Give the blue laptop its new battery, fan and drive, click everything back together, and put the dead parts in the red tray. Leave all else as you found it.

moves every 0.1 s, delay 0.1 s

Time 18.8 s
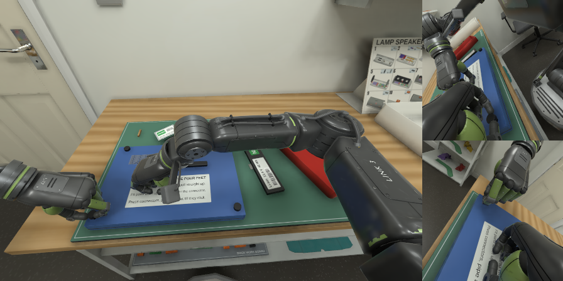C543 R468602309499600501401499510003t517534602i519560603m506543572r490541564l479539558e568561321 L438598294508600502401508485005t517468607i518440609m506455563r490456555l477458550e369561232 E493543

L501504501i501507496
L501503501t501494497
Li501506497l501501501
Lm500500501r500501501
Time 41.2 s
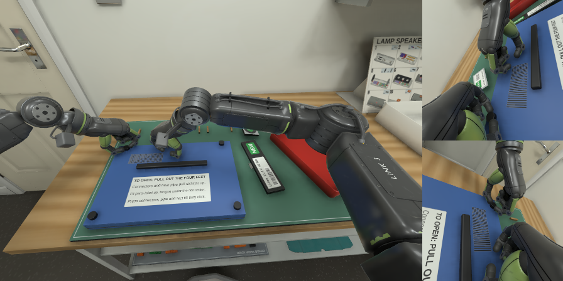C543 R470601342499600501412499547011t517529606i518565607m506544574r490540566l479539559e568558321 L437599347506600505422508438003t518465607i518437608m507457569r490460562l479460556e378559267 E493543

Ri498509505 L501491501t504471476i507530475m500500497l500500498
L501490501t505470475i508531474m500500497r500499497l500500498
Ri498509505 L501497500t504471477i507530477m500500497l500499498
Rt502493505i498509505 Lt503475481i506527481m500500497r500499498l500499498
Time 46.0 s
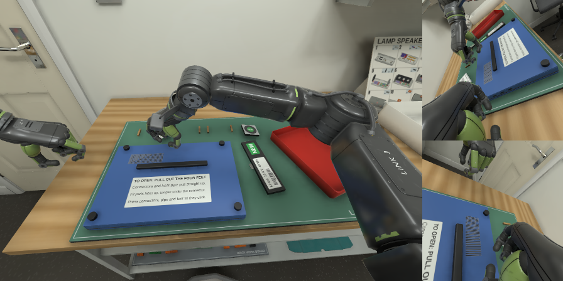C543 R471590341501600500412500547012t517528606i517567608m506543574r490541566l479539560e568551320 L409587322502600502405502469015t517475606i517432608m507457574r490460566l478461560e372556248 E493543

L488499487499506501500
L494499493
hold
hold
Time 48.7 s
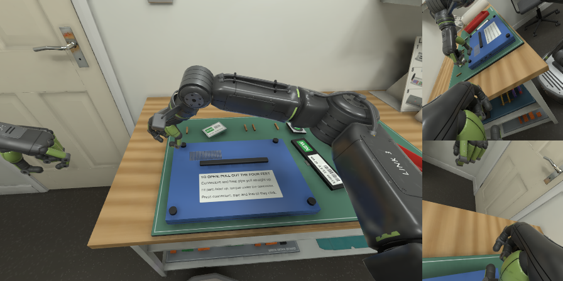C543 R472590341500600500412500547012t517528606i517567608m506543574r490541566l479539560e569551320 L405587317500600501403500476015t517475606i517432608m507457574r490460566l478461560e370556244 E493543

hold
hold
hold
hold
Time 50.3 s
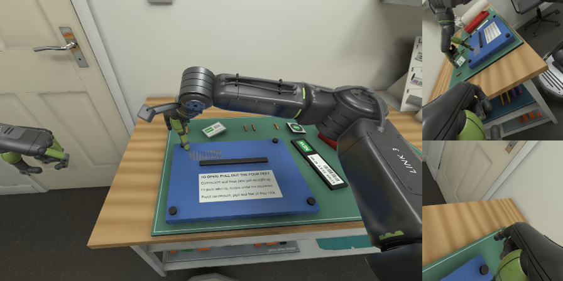C543 R479588349500600502444498583064t515493624i515601625m506543574r490541566l479539560e570548320 L404587317500600501403500476015t517475606i517432608m507457574r490460566l478461560e371556244 E493543

R511499510502518500500e495493500
R511499509501518500500
R511499509501519500500
R511499509501519500500
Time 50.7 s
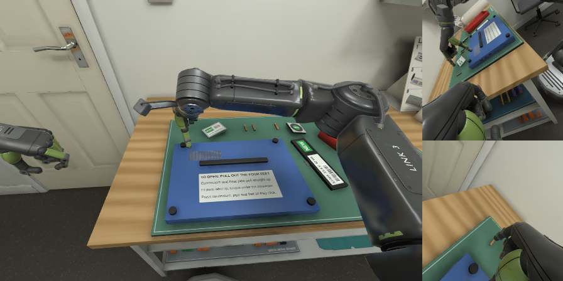C543 R484588354501600504469496595064t515493625i515601625m506543574r490541566l479539560e569546320 L404587317500600501403500476015t517475606i517432608m507457574r490460566l478461560e371556244 E493543

R511499510501518499500
R511499510501518499500
R511499509501518499500
R511498509501518499500
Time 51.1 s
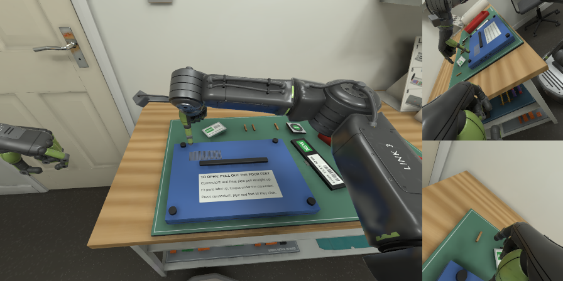C543 R488588358503600505498495600064t515493625i515601625m506543574r490541566l479539560e565545320 L404587317500600501403500476015t517475606i517432608m507457574r490460566l478461560e371556244 E493543

R511498509501519500500
R511499509501518500500e488496500
R511500510501518499500
R511499510501518499500
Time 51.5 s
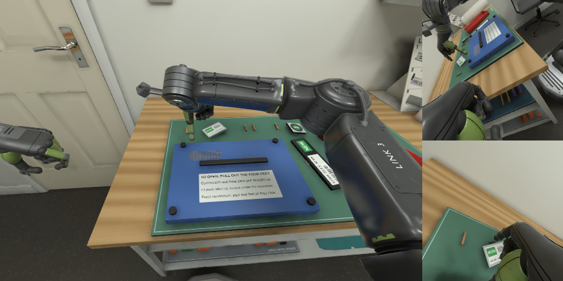C543 R493588363505600505525493597064t515493625i515601625m506543574r490541566l479539560e561544320 L404587317500600501403500476015t517475606i517432608m507457574r490460566l478461560e371556244 E493543

R511499509501518499500
R511499509501519499500e486491498
R511499510501519499500e485487497
R510498510501518499500e483488497
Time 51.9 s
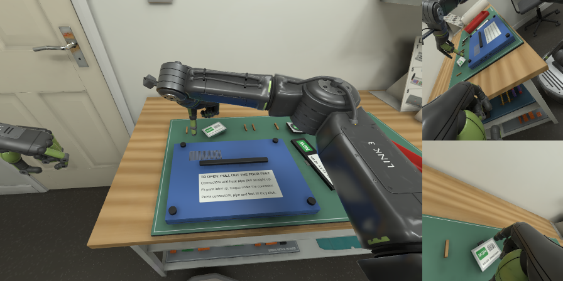C543 R498588367508600505551492585064t515493625i515601625m506543574r490541566l479539560e555543320 L404587317500600501403500476015t517475606i517432608m507457574r490460566l478461560e371556244 E493543

R511499509500518499500e484492497
R511499510500518499500
R511500510501518499500e481501498
R510504508501517499500e481499497
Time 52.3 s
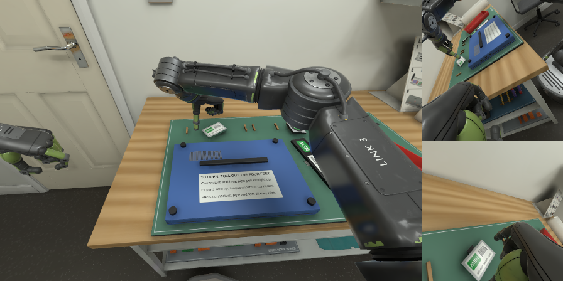C543 R502588372511599503573490568064t515493625i515601625m506543574r490541566l479539560e549540319 L405587317500600501403500476015t517475606i517432608m507457574r490460566l478461560e371556244 E493543

R508507507500514499500
R506511504500508499500
R503514501500503500500
R502509500
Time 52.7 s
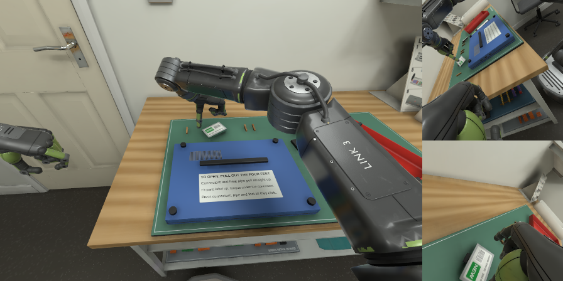C543 R506592375513599501585488552064t515493625i515601625m506543574r490541566l479539560e542541318 L405587317500600501403500476015t517475606i517432608m507457574r490460566l478461560e371556244 E493543

hold
hold
hold
Rm500500501
R501499500500501500500t500499500i503502500m499501512
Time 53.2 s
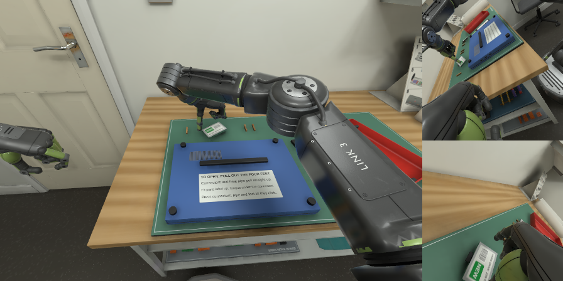C543 R506594375513599501585489551064t515493625i515601625m506543574r490541566l479539560e542543319 L405587317500600501403500476015t517475606i517432608m507457574r490460566l478461560e371556244 E493543

Rt500497499i506504500m498511532
Rt500496499i507504499m499540546
Rt500496499i506503499m501559536
Ri503503499m502549516
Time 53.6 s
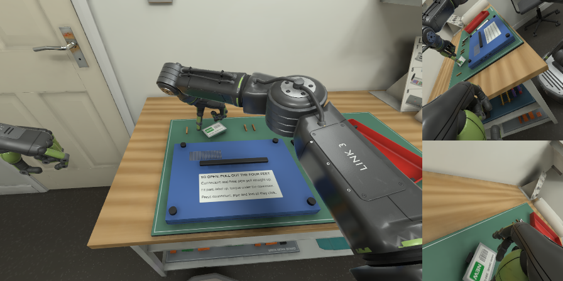C543 R506594375513599501586489550080t515490624i521602625m504567618r490541566l479539560e542543319 L405587317500600501403500476015t517475606i517432608m507457574r490460566l478461560e371556243 E493543

Rm502527502
hold
Rm500503500
hold
R501500499t500505501i500497500m500495500
R503504499t500515504i500495502m500494501r500500499l500500499
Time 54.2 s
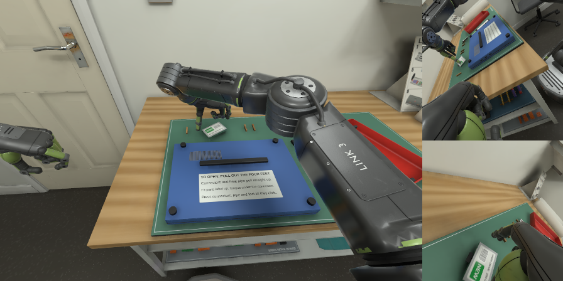C543 R506594375513599501586489550096t515488623i523603625m507606625r490541566l479539560e542543319 L405587317500600501403500476015t517475606i517432608m507457574r490460566l478461560e371556244 E493543

R504508499499500500500t500503501i500499500m500496500r500499500l500499500
R505512499498500500500t500513502i500498500m500495500r500500499l500500499
R504514499t501524501i500491502m500489500r500500497l501500497
R503512499t500502500i500499500m500497500r499500500l501500500
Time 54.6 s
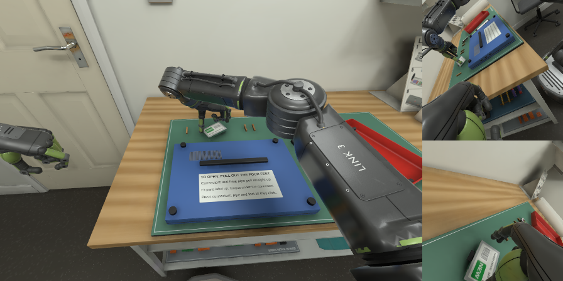C543 R507598375513599499586489551087t515498626i523599626m506600626r490540565l479539559e543545319 L405587317500600501403500476015t517475606i517432608m507457574r490460566l478461560e371556244 E493543

R502508499500500501500t500486497i501505498m500505499r500500502l500500501
R503507500t500480497r500500502
Rt500482496i500504499m500504500r500500501l500500501
Rt500494499
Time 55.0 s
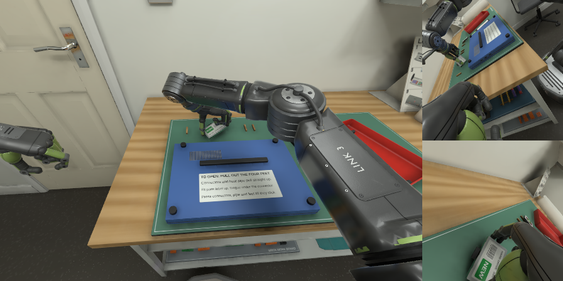C543 R507602375512599498586491551089t515495625i524600625m507600625r490540566l479539559e544547320 L405587317500600501403500476015t517475606i517432608m507457574r490460566l478461560e371556244 E493543

Rt500499500
hold
Rt500503501i500499500m500499500
Rt500504501i500495500m500495500
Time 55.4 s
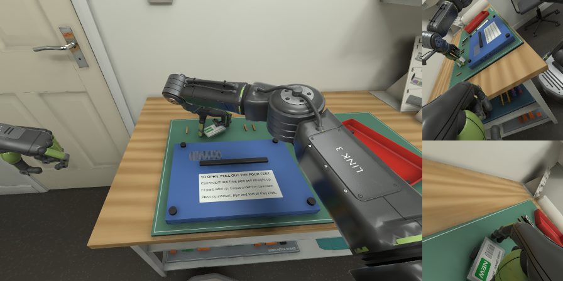C543 R507602375512599499586490551096t515490624i523601626m507601625r490540566l479539560e544547320 L405587317500600501403500476015t517475606i517432608m507457574r490460566l478461560e371556244 E493543

Rt500505501
Rt500505500i500496500m500495500
Rt500504500i500496500m500495500
Rt500504500i500496500m500495500
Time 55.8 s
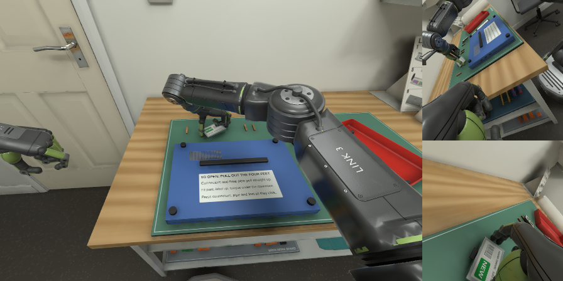C543 R507602375512599499586490551085t515495624i523595626m506595625r490540566l479539560e544547320 L405587317500600501403500476015t517475606i517432608m507457574r490460566l478461560e371556244 E493543

Rt500505500i500496500m500495500
Rt500505500i500496500m500495500
Rt500505500i500496500m500495500
Rt500501500i500496500m500500499
